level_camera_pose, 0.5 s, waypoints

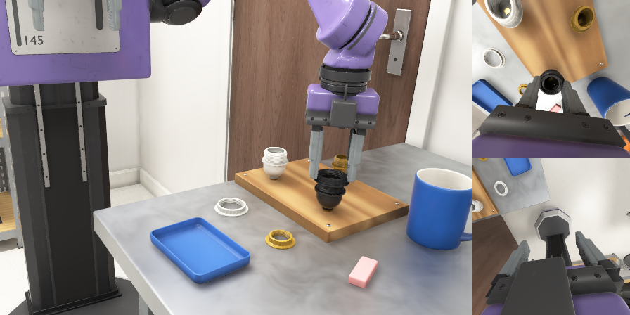R -226 61 690, 0 100 0, -87 0 -48, 94. L 155 254 637, 0 100 -1, 99 0 -12, 44. Camera 338, 2 35 94, 100 -4 0
R444515422500600500413500452094 L539563409500600499599500488044

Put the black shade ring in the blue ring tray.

R443515422 L539563409500600500531500595030
